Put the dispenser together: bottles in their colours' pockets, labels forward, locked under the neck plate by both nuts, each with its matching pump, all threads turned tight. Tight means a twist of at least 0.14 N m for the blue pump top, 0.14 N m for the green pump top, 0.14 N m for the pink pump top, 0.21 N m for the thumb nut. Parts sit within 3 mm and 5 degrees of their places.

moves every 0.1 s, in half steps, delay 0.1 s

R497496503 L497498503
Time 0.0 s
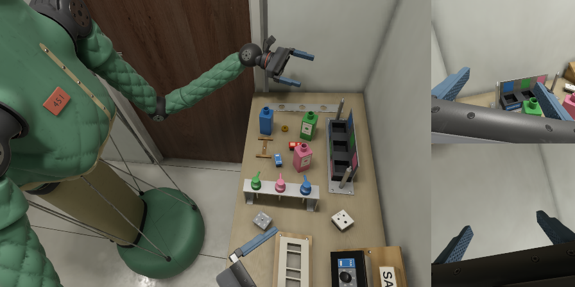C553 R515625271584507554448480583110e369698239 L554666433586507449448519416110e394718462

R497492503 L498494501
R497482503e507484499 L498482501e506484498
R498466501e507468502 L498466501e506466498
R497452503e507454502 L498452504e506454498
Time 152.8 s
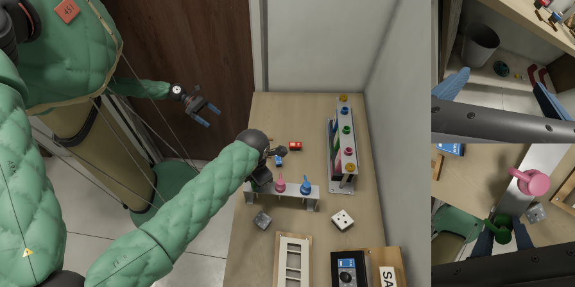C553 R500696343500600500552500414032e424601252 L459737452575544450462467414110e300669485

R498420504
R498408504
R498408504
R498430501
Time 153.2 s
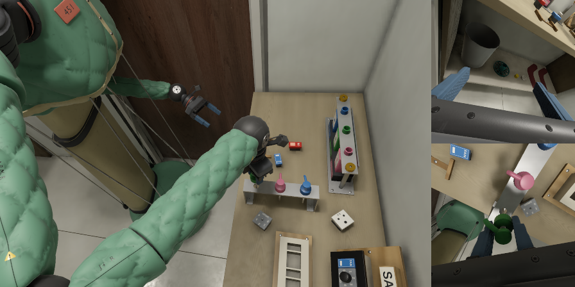C553 R500682343500600500552500414031e423596249 L459737451575544450462467414110e300669485

R501450504e505480496
R513472513500494500500e518492506
R527478524500488500500e534498516
R545482536498478501500
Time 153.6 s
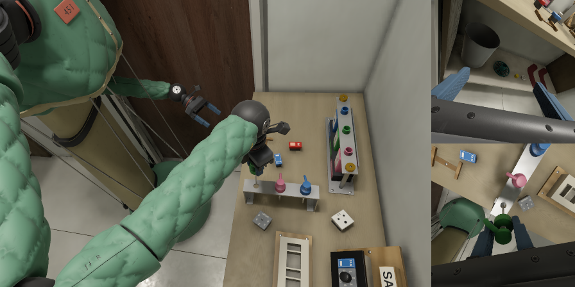C553 R502670344500600500554500416031e426592250 L459737451575544450462467414110e300669485

R559480544500470500500
R569478550500466500500
R572478550499464498500
R573480549499462498500
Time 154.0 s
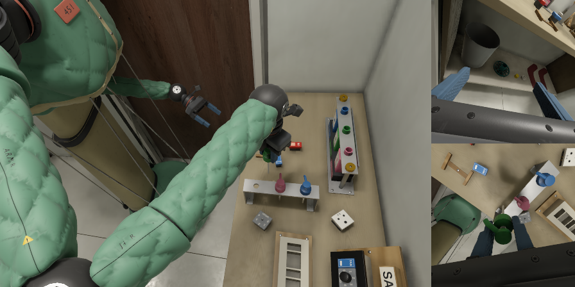C553 R513668352499600500568501427031e436593255 L459737452575544450462467414110e300669485

R572482547502462499500e570496548
R575482545502464499500
R575482545499464498500
R574484543499464498500
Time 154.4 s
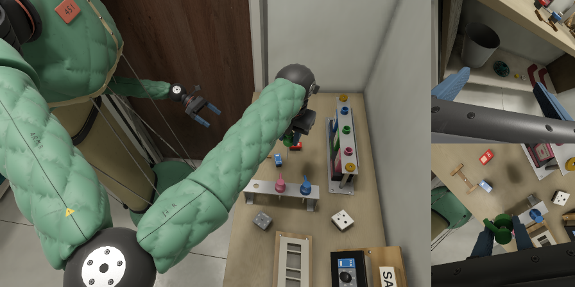C553 R529664361500600500585501448031e450592265 L459737451575544450462467414110e300669485

R577484543499462498500
R578484542500462500500
R577486541500464500500
R577488538500464497500e555490558
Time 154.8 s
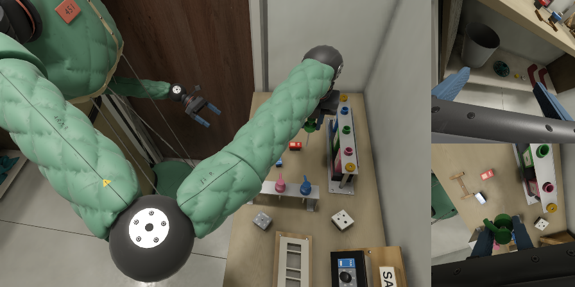C553 R545662370499600500596501473031e463592277 L459737452575544450462467414110e300669485

R580486538500462497500
R579486537499462498500
R577490535500464500500
R576490533502466499500
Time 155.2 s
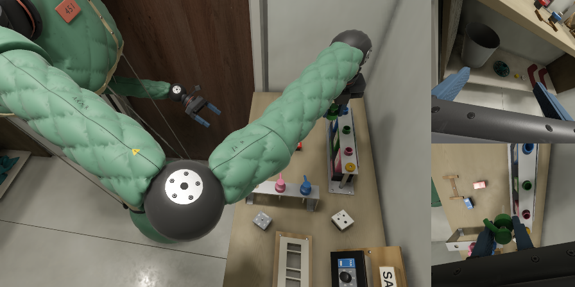C553 R564660378500600500600500503031e476590292 L459737452575544450462467414110e300668485

R568494530500470497500
R550496524499478498500
R531498516499488498500
R513498507
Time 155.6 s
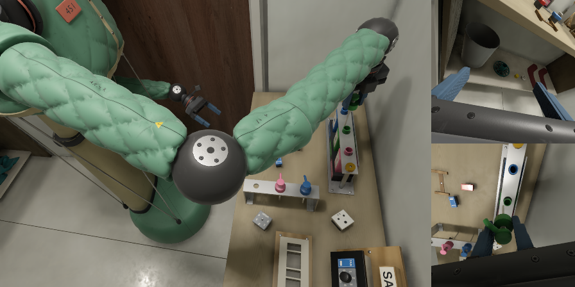C553 R577659384499600500598501521031e482589302 L459737452575544450462467414110e300668485

hold
hold
hold
R498504501500492500500
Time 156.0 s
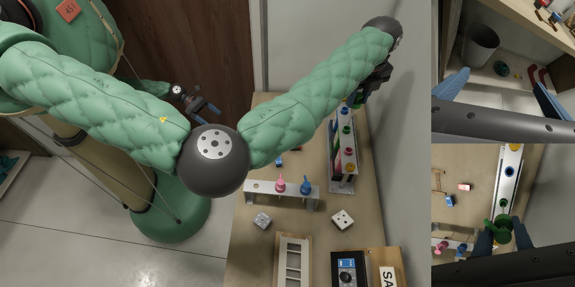C553 R578659384500600500598500522031e483589302 L459737451575544450462467414110e300668485

R500512503500484500500e506502511
R497526503501474502500
R497536503501468502500
R497548503500466500500
